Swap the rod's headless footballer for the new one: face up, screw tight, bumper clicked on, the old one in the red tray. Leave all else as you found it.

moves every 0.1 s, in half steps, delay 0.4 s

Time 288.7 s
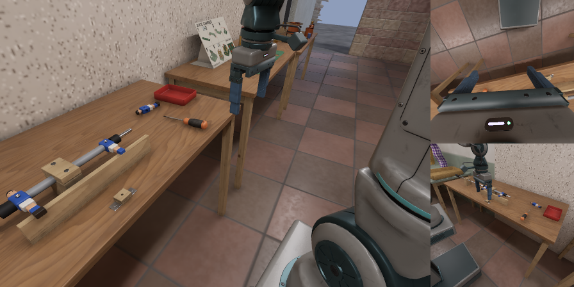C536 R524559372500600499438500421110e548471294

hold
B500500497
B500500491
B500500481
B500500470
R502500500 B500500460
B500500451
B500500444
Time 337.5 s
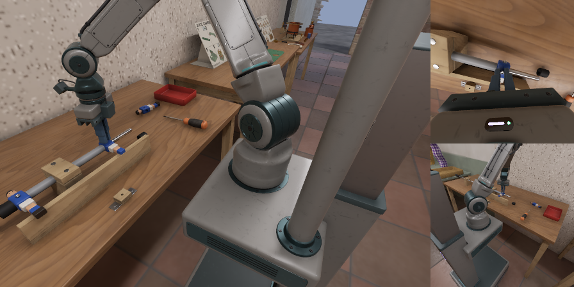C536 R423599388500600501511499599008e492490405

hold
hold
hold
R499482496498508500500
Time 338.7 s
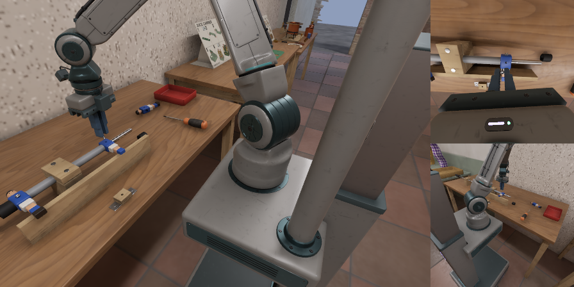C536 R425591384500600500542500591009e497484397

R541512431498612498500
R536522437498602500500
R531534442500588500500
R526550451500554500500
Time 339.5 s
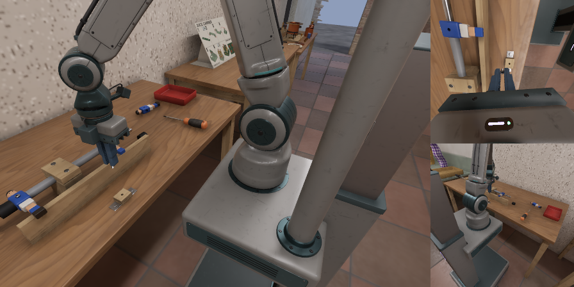C536 R440595356500600500592500462008e501477373

hold
hold
hold
hold
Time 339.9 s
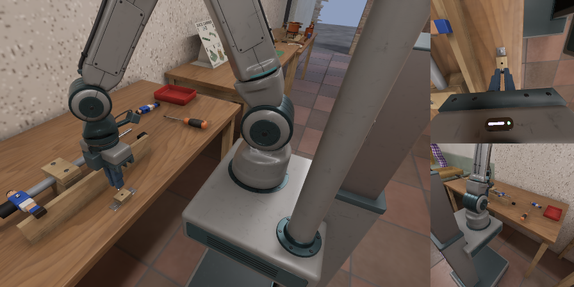C536 R442608350501600500588499453008e492480372

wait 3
R501504504
R501506506
R501508506
R501508506
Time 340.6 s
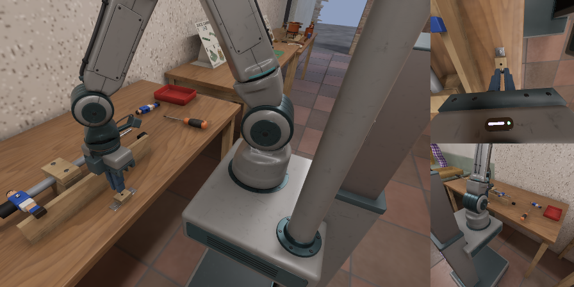C536 R443609350501600500588500453008e491481372

R501508506
R501506506
R499504504500500502500
R500506500
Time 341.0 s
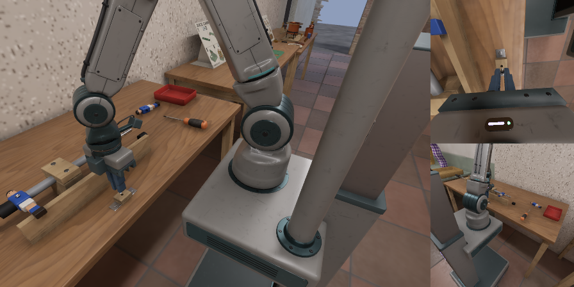C536 R443610351501600500588500453008e490481372

R500508500
R502510500
R500512500
R500510500
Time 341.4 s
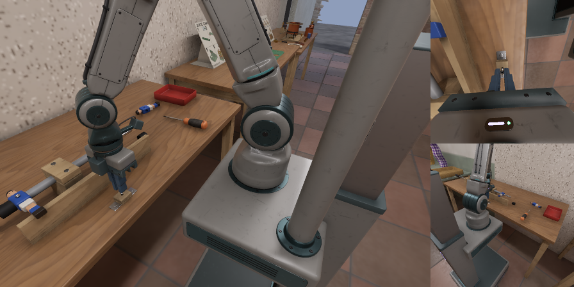C536 R443612352500600500588500453008e490482373

R500508500
R502506500
R500506500
R500506500
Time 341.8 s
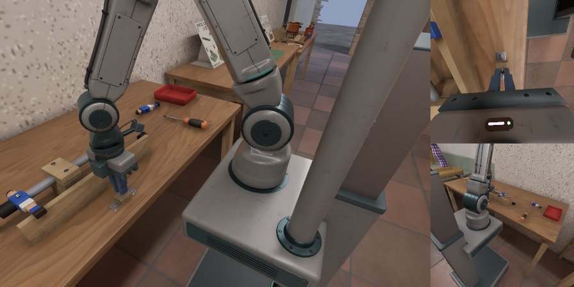C536 R443614352500600500588500453008e488483372

R500506500
R500500500
hold
hold
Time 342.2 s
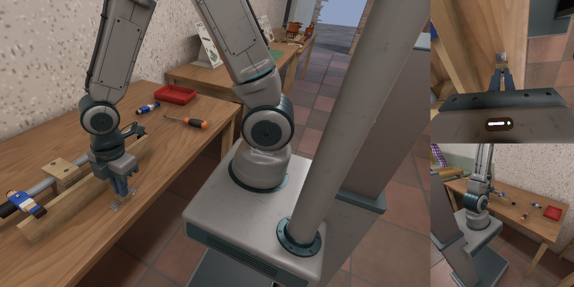C536 R443615352500600500588500453008e487483372

hold
hold
hold
R502500500500500500514
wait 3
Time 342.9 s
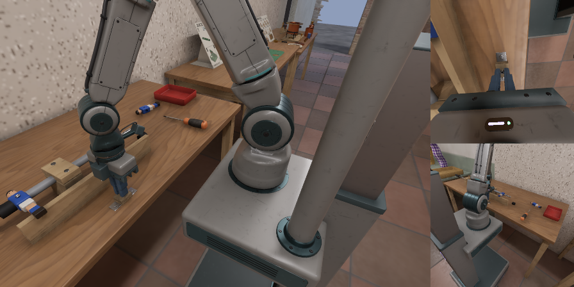C536 R443615352500600500588500453008e486483372

hold
hold
hold
hold
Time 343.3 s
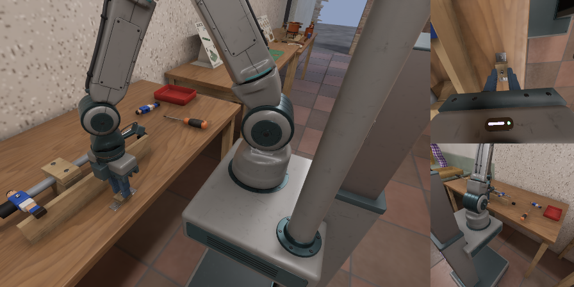C536 R443615352500600500588500453022e487483372

hold
hold
R500468500500510500500
R497434504500526500526
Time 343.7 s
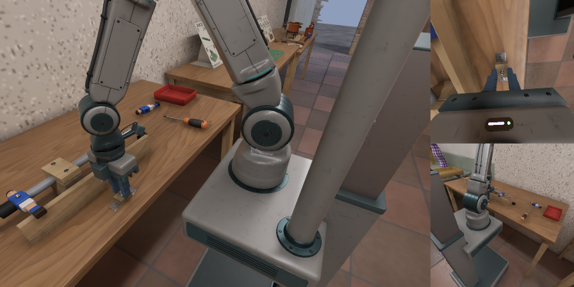C536 R443615352500600500588500453022e487483372

R491410517500560500500
R482408536500592498500
R470424562500610498500
R461450583500612500500
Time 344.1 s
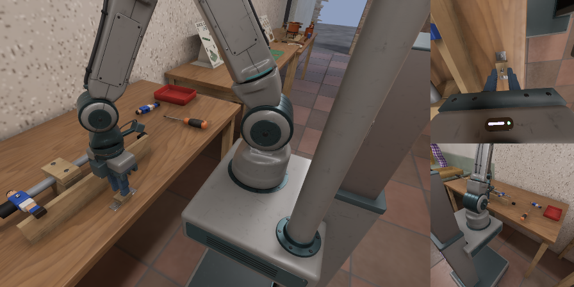C536 R443609352500600500584500446034e492480372

R454476598500612500500
R452494602500610500500
R458508591500598500500
R466520574500578500500
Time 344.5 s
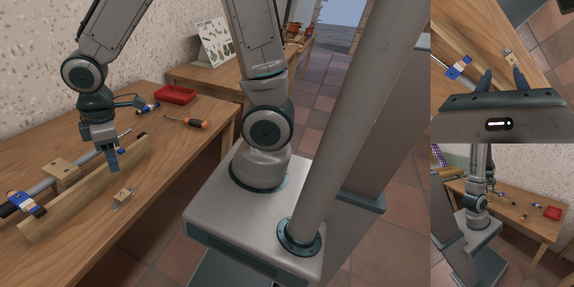C536 R439594361500600500537500407048e502476370

R481536546500544500500
R490548523500516500500
R497552508
R500546500
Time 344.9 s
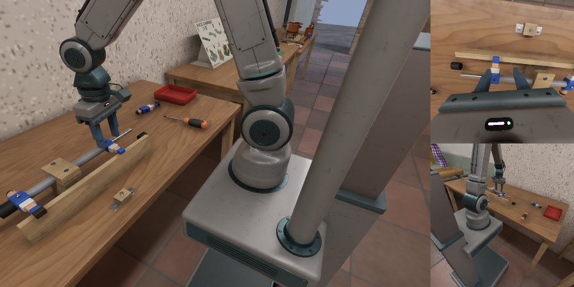C536 R430593380500600500465500406048e498478374

R502528498
R500508500500500500472
R500500500
hold
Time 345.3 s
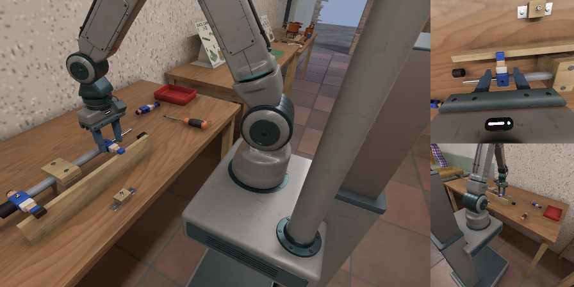C536 R428603385500600500453500412048e490482377

hold
hold
hold
R508500515
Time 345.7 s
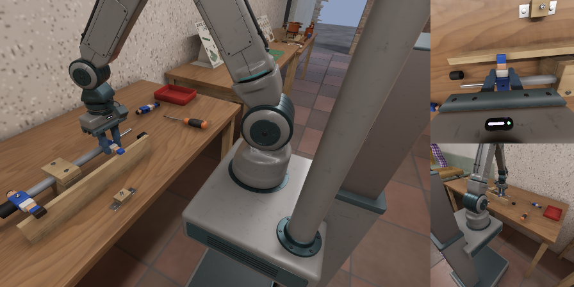C536 R428605385500600500453500412029e488483377

R517500533
R528500555
R534500568
R537500575
R539500577
R537500577
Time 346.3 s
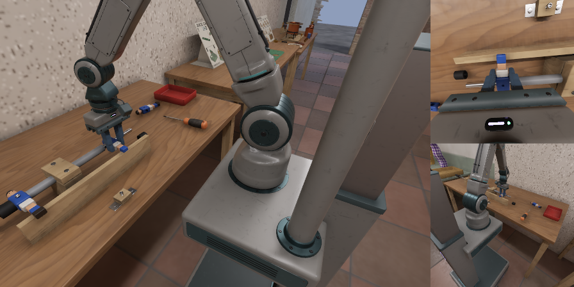C536 R430605389500600500453500412029e489483379

R536500579502498500500
R535498586502494500500
R533498598502492500500
R527496613500488500500
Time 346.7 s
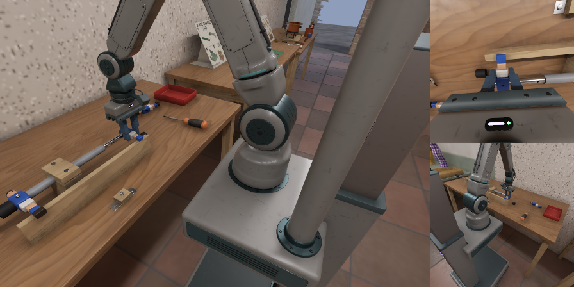C536 R438605404500600499453500412029e493482384

R521496625500486500500
R516494630500486500500
R516494630502486500500
R516494630502486500500
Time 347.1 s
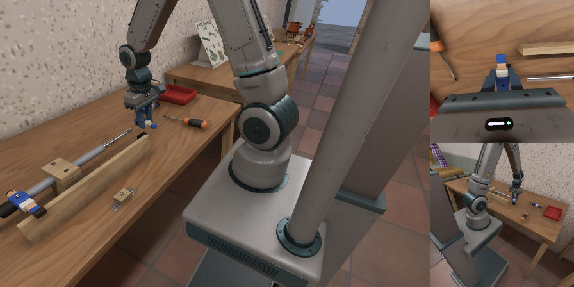C536 R446605422500600500457500410029e497482391

R516496630502486500500
R516496630502486500500
R516494630502486500500
R514494630500486500500
